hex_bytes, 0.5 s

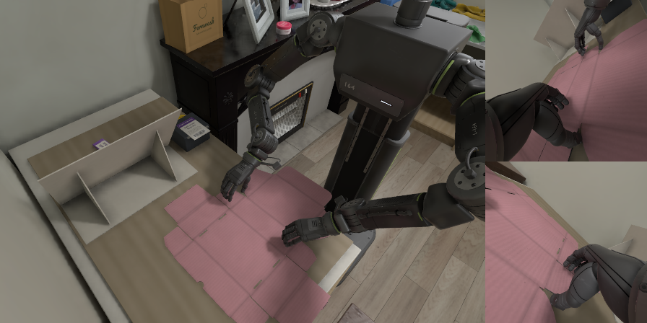R -7 795 588, -18 97 -17, -70 -25 -67, 53, tips 12 7 104, 18 72 106, 3 72 105, -10 73 102, -23 74 92. L 175 795 429, -25 97 0, 97 25 -1, 53, tips 12 -6 104, 18 -72 105, 3 -72 105, -10 -73 102, -23 -74 92. Base. Camera 824, 1 73 68, 100 -2 0

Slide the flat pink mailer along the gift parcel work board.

7F858575080080080047380080080080080080080080080080080080080080080099098878880080080055880A7FE80C800800800800800800800800800800800800800800800
